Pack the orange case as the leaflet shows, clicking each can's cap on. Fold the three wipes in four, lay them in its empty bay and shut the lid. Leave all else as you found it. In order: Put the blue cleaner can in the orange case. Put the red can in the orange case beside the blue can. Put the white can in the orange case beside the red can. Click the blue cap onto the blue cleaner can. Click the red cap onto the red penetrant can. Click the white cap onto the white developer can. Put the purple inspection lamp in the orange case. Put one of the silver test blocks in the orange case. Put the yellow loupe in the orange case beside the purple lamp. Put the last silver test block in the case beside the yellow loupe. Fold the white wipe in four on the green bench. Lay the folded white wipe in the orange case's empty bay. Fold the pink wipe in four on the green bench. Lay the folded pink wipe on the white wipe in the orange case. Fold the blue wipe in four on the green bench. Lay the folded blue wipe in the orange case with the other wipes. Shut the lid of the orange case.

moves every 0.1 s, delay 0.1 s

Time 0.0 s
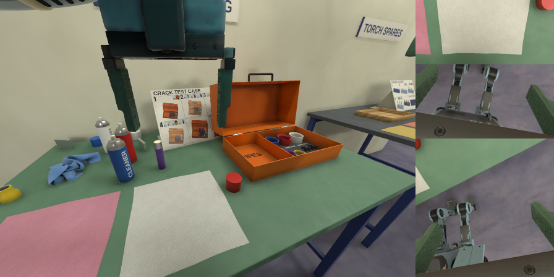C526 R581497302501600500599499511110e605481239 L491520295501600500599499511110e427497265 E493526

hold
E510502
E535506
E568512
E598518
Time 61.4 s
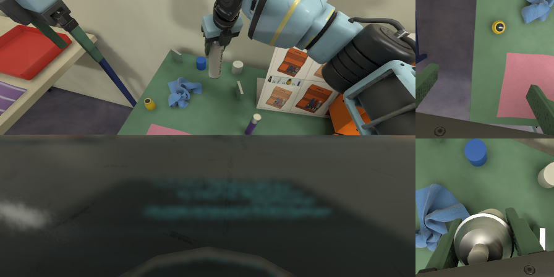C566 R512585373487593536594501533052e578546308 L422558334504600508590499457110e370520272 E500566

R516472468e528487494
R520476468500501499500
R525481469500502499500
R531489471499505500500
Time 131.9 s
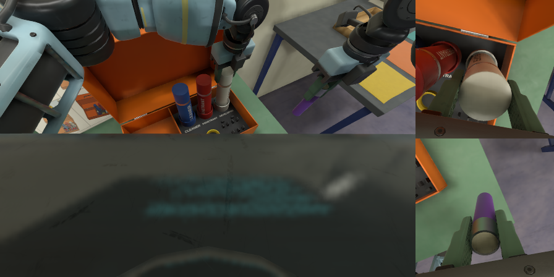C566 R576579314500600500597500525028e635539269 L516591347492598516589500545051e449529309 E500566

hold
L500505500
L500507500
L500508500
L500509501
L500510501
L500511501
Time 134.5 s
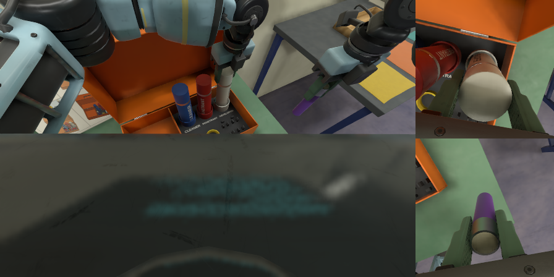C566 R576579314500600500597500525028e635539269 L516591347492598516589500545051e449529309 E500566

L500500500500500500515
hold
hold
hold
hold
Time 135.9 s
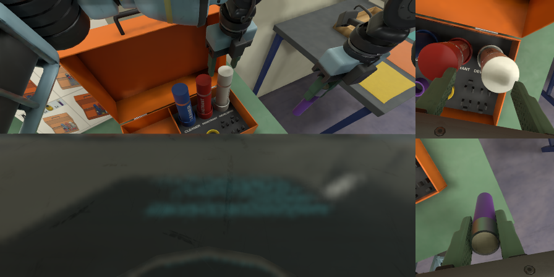C566 R576579314500600500597500525028e635539269 L511578340492599515589500545069e444522308 E500566

L464492471
L464492471
L463493473
L462495474499500500500
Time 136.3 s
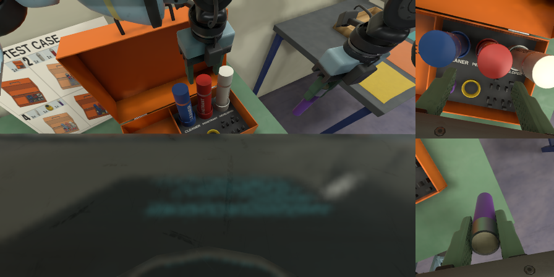C566 R576579314500600500597500525028e635539269 L496574328492598516589500545069e426516306 E500566

L461497475497500499500
L459499477496500499500
L458501479496500499500
L458501479496500499500e457503480
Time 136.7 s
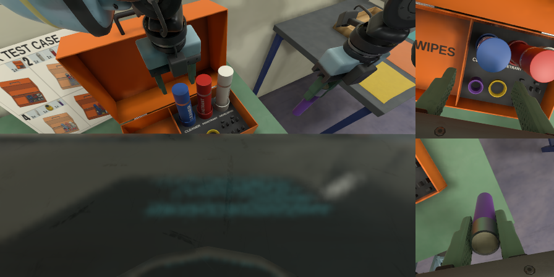C566 R576579314500600500597500525028e635539269 L476573317494599512589500545069e403516299 E500566

L458501479496500499500e458503477
L458501479497499499500e458505474
L458502479496499499500e459509472
L459500479496500498500e461509468
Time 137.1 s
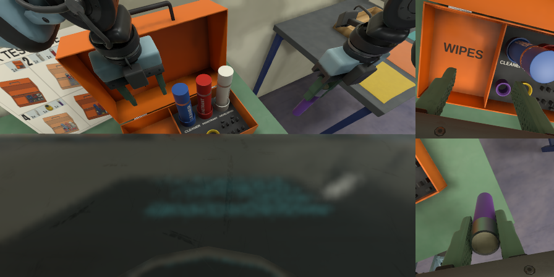C566 R576579314500600500597500525028e635539269 L460573309496600508589500545069e389518291 E500566

L459501479496500498500
L458501479497500499500
L458501480497500499500
L460500480496500499500
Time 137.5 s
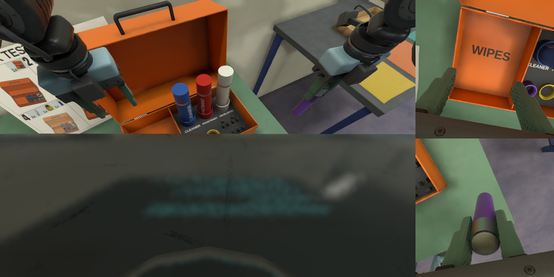C566 R576579314500600500597500525028e635539269 L440573300499600503589500545069e368524271 E500566

L468501483497500499500
L477501488498500500500
L488500494
L496500499499500500500
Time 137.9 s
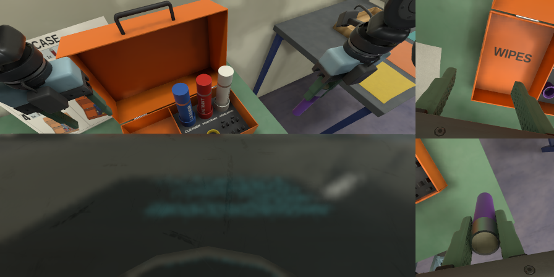C566 R576579314500600500597500525028e635539269 L429574294500600500589500545069e361529260 E500566

hold
hold
R491500498500499500500
R481502496
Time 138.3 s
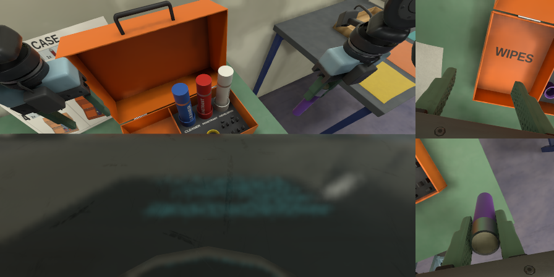C566 R575579314500600500597500525028e634539270 L429574294500600499589500545069e361529260 E500566

R470503494500498500500
R463504493500497500500
R459504492500496501500
R459505492500496501500
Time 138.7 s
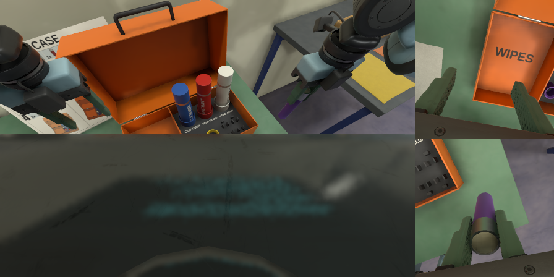C566 R562580312501600500596499528028e629540277 L429574294500600499589500545069e361529260 E500566

R459505491500497500500e473499528
R459505491500497500500e471498527
R458504492500496501500
R458504492499496501500
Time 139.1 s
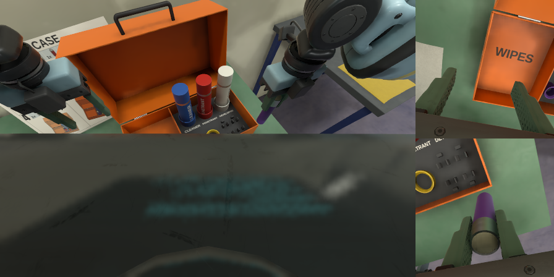C566 R542583309501600500594499534028e614540292 L429574294500600500589500545069e361529260 E500566

R459504492499497501500
R459504492500497500500
R459504492500497500500
R459504492500496501500
